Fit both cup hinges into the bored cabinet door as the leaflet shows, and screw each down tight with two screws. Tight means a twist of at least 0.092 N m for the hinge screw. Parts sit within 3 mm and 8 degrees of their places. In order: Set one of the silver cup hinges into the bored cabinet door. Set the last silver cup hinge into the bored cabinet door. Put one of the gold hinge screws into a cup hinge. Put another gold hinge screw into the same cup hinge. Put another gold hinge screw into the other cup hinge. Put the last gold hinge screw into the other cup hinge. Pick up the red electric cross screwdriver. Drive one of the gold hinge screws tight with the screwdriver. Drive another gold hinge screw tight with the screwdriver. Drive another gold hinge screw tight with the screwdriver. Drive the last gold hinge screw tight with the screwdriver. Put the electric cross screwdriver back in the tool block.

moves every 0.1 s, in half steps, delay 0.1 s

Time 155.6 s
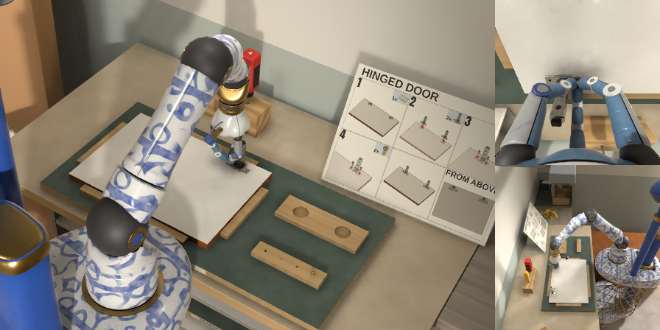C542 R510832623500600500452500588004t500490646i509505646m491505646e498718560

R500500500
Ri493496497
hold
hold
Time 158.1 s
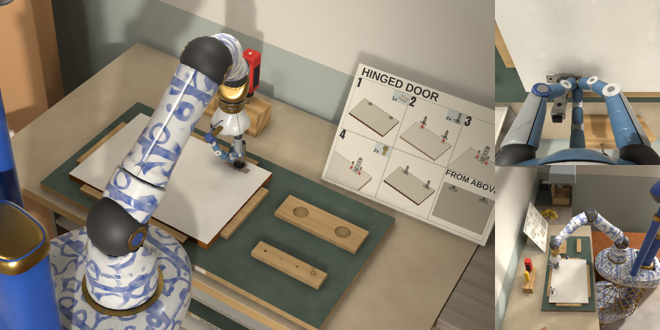C542 R511830623500600500453500588004t500490646i509505646m491505646e498718560

R500504500
hold
R500502500
R500502500
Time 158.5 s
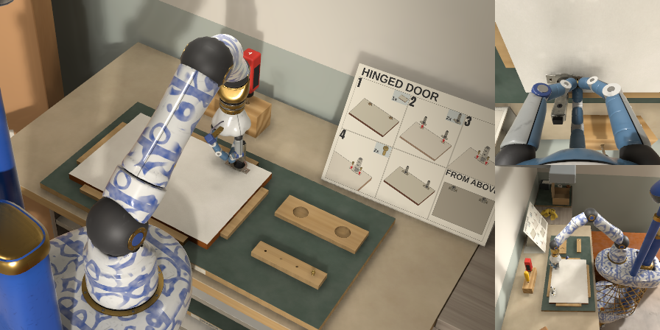C542 R511831623500600500453500588004t500490646i509505646m491505646e498718560

R500504500
hold
R501502498
R501502498
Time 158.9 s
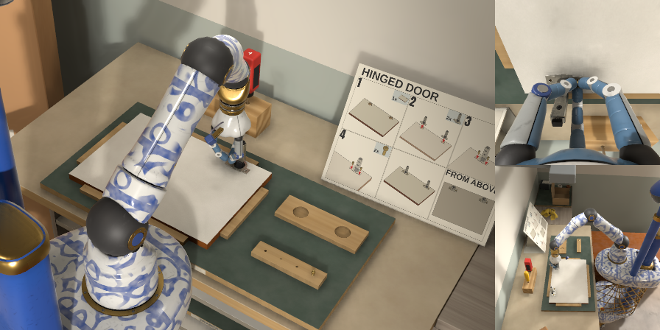C542 R511832623500600500452500588004t500490646i509505646m491505646e498719560

R500502500
R500504500
hold
R500502500
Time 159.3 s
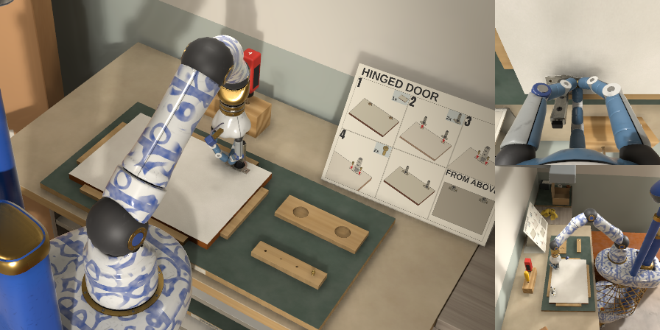C542 R511832622500600500452500588004t500490646i509505646m491505646e498719560

R500500500
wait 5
Rt500504498i494497497m504497498
Rt500501500i499499500m501499500
Rt500499500i501500500m499500500
Rt500499500i501501500m499501500
Rt500498499i502501499m498501499
Rt500498500i502502500m498502500
Rt500497500i503502500m497502500
Rt500497500
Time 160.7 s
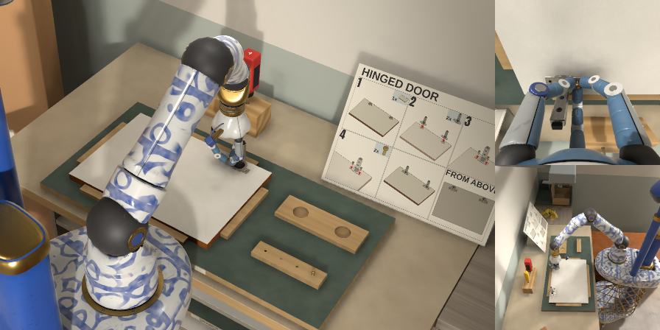C542 R511833623500600500453500588012t500487646i513507647m488507646e498719560

hold
hold
R500496500t500498500i501501500m498501500
R498488499
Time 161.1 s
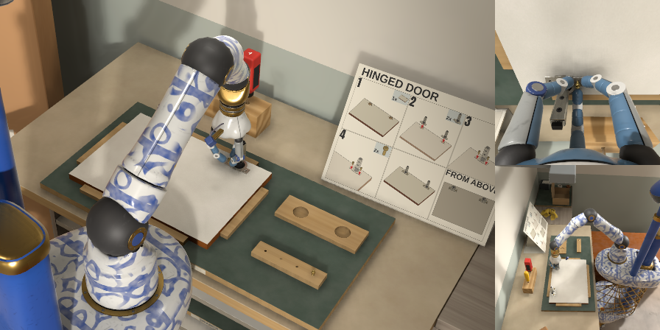C542 R511832623500600500453500588016t500484646i514508647m486508646e498719560

R496478495
R487472483
R476472467
R461478448
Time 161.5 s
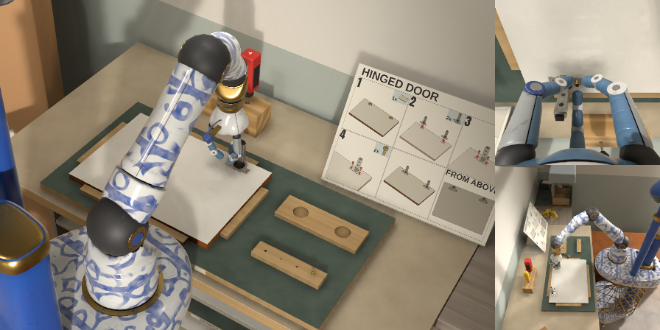C542 R507826617500600501452499588018t500483646i515508647m485509646e496713556

R462486431502500497500
R497488412511500490500
R534488401520500486500
R559490402524500484500
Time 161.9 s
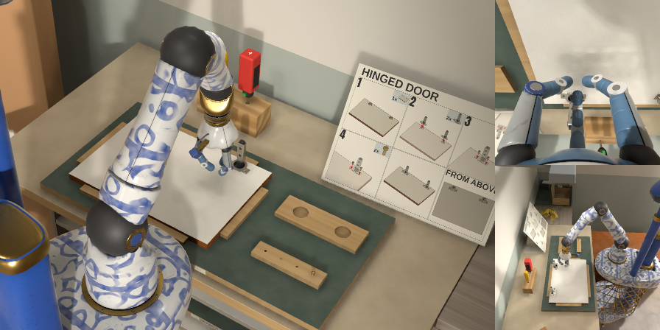C542 R507824601507599509452495588018t500483646i515508647m485509646e489701542

R569494404522500483500
R572498408514500485500
R574500409504500489500
R574504409495502492500
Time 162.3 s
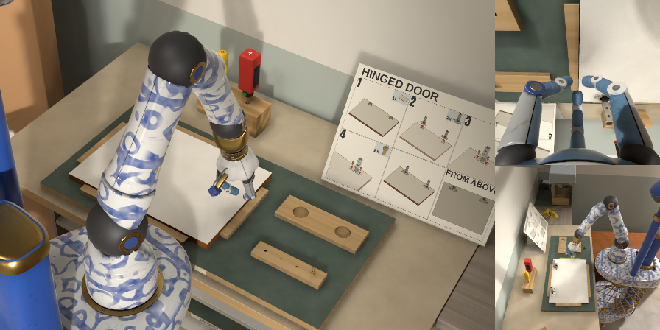C542 R523824580517596521451490587018t500483646i515508647m485509646e488696529

R574506409491502495500
R574508412490502494500
R574510412489502498500
R573512413486500508500
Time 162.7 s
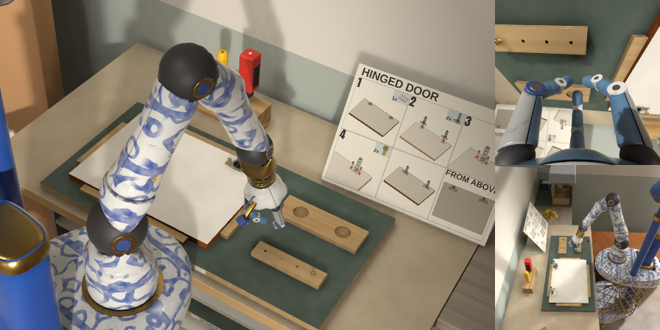C542 R541826558519597513452498588018t500483646i515508647m485509646e494697520

R571512417485500517500
R562514428486500520500
R551512442487500518500
R540510454489500514500
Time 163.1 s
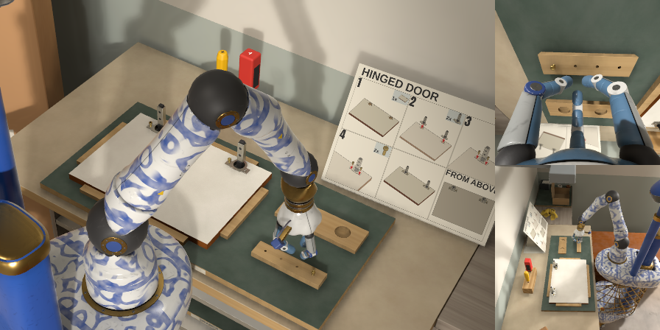C542 R553829544506600505452499588018t500483646i515508647m485509646e507703511

R532508463493502512500
R522506476496500507500
R513504487496500502500
hold
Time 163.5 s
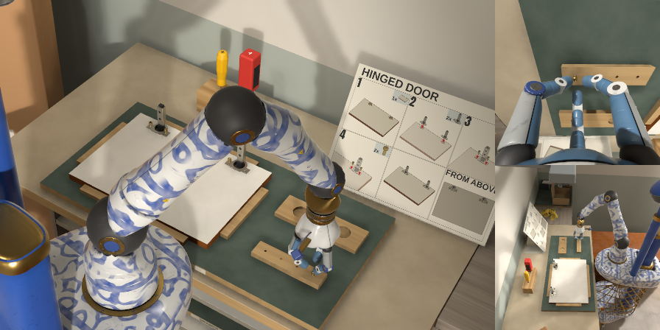C542 R558830538500600501452500588018t500483646i515508647m485509646e512707508

R501500498
hold
hold
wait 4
R500504500
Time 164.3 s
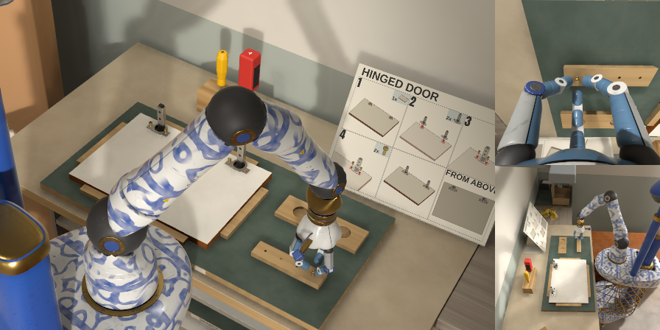C542 R558830537500600500452500588018t500483646i515508647m485509646e512707509

R500508500
R500510500
R500510500
R500510500
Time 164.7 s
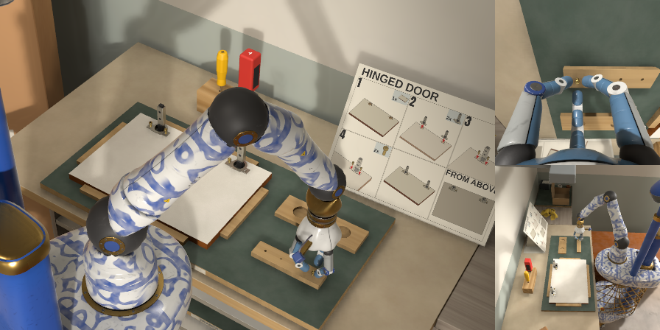C542 R558833537500600500452500588018t500483646i515508647m485509646e513708509

R500510500
R499508502
R499506502
R500504500
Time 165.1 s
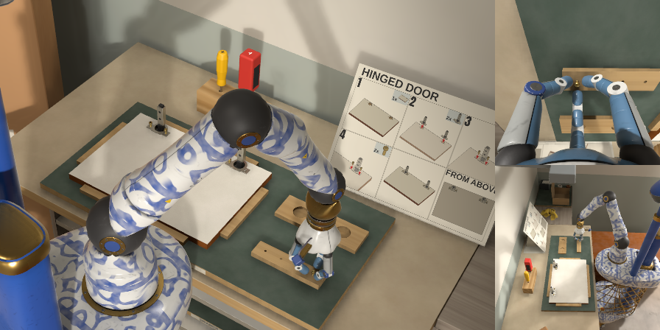C542 R558834537500600500452500588018t500483646i515508647m485509646e514709509

R500504500
R500504500
hold
R500502500
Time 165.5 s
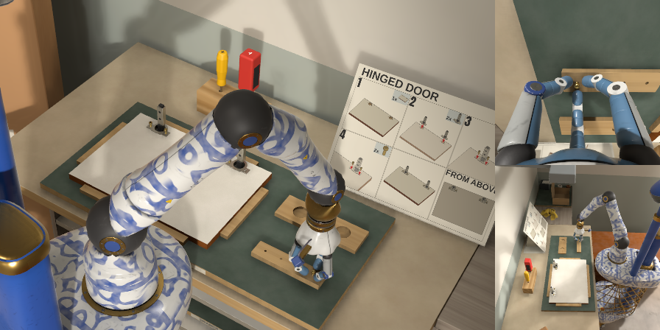C542 R558835537500600500452500588018t500483646i515509646m485509646e515709509

hold
R500500500
hold
hold
Ri501501500
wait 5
Rt500504500i496498500m503498500
hold
Rt500504500m503498500
Rt500504500i496498500m504498500
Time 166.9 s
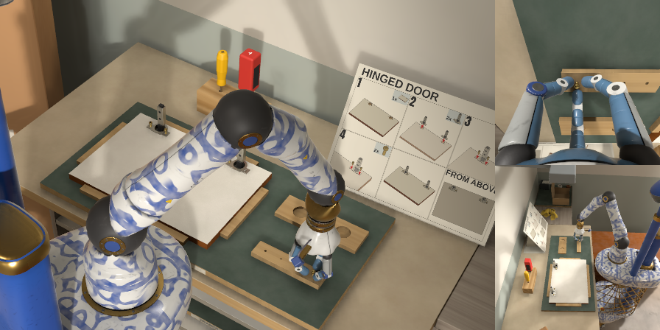C542 R558835537500600500452500588012t500486646i512507646m487507646e515709510

Rt500504500i496498500
Rt500504500i496498500m504498500
R501502498t500499500i499500500m501500500
Rt500503498i496497497m505497497
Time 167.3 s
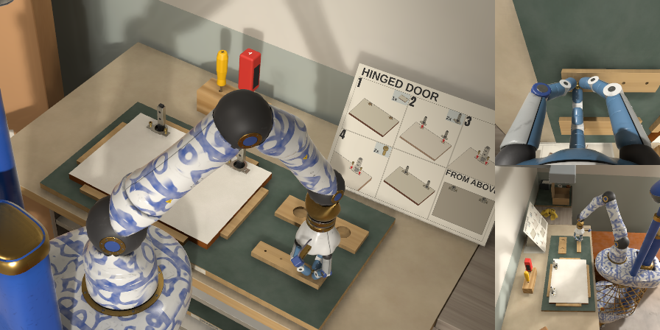C542 R558835537500600500452500588006t500490647i510506647m490506647e515709509

Rt500506497i492495495m508495495
R500502500t500506497
hold
hold
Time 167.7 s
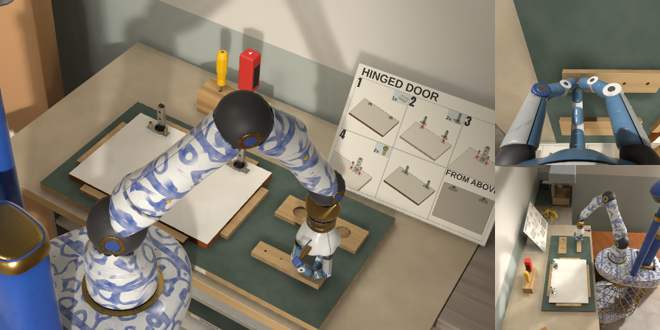C542 R558835537500600500452500588005t500490646i509505646m491505646e515709509

hold
R500496500
R500492500
R500486500
